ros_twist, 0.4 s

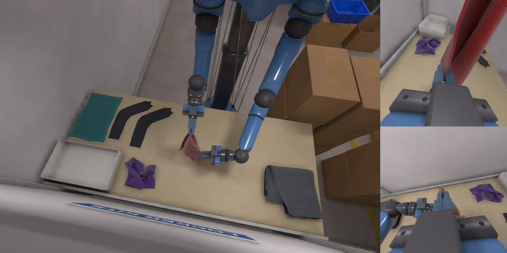R 586 -245 421, 86 -3 -51, -6 -100 -5, 4. L 635 -192 218, -5 -91 -40, -100 6 0, 7. Base. Camera 909 -224 1186, -41 -3 -91, -9 100 0

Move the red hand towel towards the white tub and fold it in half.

right_twist: {linear: {x: 0.004, y: 0.001, z: 0.001}, angular: {x: 0.00, y: 0.00, z: 0.04}}
right_gripper: {position: 0.000}
left_twist: {linear: {x: -0.005, y: 0.047, z: 0.020}, angular: {x: 0.21, y: -0.12, z: 0.14}}
left_gripper: {position: 0.005}
cmd_vel: {linear: {x: 0.000, y: 0.000}, angular: {z: 0.000}}
